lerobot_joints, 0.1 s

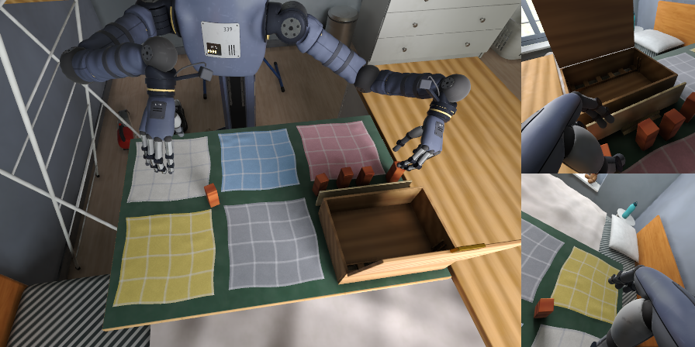R joints 92 22 -70 96 -122 98 -114, 580 -38 230, 0 0 -100, 100 0 0, 96, tips 15 -12 123, 21 106 124, 4 106 125, -13 107 122, -28 104 102. L joints 10 58 36 79 82 -93 -4, 452 572 125, 6 -51 -86, -99 -11 -1, 46, tips 15 -16 124, 24 -77 125, 7 -77 125, -10 -40 66, -21 -40 60. Torso joints 578. Base. Camera 1029 219 799, -57 -5 -82, -10 100 0
{"right_j1.pos": 91.6, "right_j2.pos": 21.5, "right_j3.pos": -69.6, "right_j4.pos": 96.2, "right_j5.pos": -122.3, "right_j6.pos": 98.2, "right_j7.pos": -113.8, "right_grip.pos": 100, "right_thumb_x.pos": 15.0, "right_thumb_y.pos": -12.1, "right_thumb_z.pos": 123.1, "right_index_x.pos": 21.1, "right_index_y.pos": 105.6, "right_index_z.pos": 124.2, "right_middle_x.pos": 4.0, "right_middle_y.pos": 106.3, "right_middle_z.pos": 125.3, "right_ring_x.pos": -12.5, "right_ring_y.pos": 106.7, "right_ring_z.pos": 121.6, "right_little_x.pos": -28.1, "right_little_y.pos": 104.4, "right_little_z.pos": 102.2, "left_j1.pos": 10.1, "left_j2.pos": 57.5, "left_j3.pos": 36.3, "left_j4.pos": 78.8, "left_j5.pos": 81.7, "left_j6.pos": -93.2, "left_j7.pos": -4.1, "left_grip.pos": 48, "left_thumb_x.pos": 14.9, "left_thumb_y.pos": -16.3, "left_thumb_z.pos": 124.3, "left_index_x.pos": 23.6, "left_index_y.pos": -77.2, "left_index_z.pos": 125.3, "left_middle_x.pos": 6.7, "left_middle_y.pos": -77.5, "left_middle_z.pos": 125.2, "left_ring_x.pos": -9.6, "left_ring_y.pos": -40.1, "left_ring_z.pos": 66.4, "left_little_x.pos": -21.3, "left_little_y.pos": -39.5, "left_little_z.pos": 59.6, "t1.pos": 578.0, "forward.pos": 0.0, "left.pos": 0.0, "turn_left.pos": 0.0}

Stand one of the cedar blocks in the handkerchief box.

{"right_j1.pos": 91.6, "right_j2.pos": 21.5, "right_j3.pos": -69.6, "right_j4.pos": 96.1, "right_j5.pos": -122.3, "right_j6.pos": 98.2, "right_j7.pos": -113.8, "right_grip.pos": 100, "right_thumb_x.pos": 14.9, "right_thumb_y.pos": -12.0, "right_thumb_z.pos": 123.1, "right_index_x.pos": 21.1, "right_index_y.pos": 105.6, "right_index_z.pos": 124.3, "right_middle_x.pos": 3.9, "right_middle_y.pos": 106.3, "right_middle_z.pos": 125.3, "right_ring_x.pos": -12.6, "right_ring_y.pos": 106.7, "right_ring_z.pos": 121.6, "right_little_x.pos": -28.2, "right_little_y.pos": 104.3, "right_little_z.pos": 102.2, "left_j1.pos": 11.1, "left_j2.pos": 58.0, "left_j3.pos": 36.6, "left_j4.pos": 73.3, "left_j5.pos": 83.0, "left_j6.pos": -93.7, "left_j7.pos": -6.9, "left_grip.pos": 48, "left_thumb_x.pos": 15.1, "left_thumb_y.pos": -16.1, "left_thumb_z.pos": 124.3, "left_index_x.pos": 23.6, "left_index_y.pos": -77.6, "left_index_z.pos": 125.3, "left_middle_x.pos": 6.8, "left_middle_y.pos": -77.6, "left_middle_z.pos": 125.2, "left_ring_x.pos": -9.7, "left_ring_y.pos": -40.9, "left_ring_z.pos": 66.0, "left_little_x.pos": -20.9, "left_little_y.pos": -39.7, "left_little_z.pos": 59.7, "t1.pos": 578.1, "forward.pos": 0.0, "left.pos": 0.0, "turn_left.pos": 0.0}
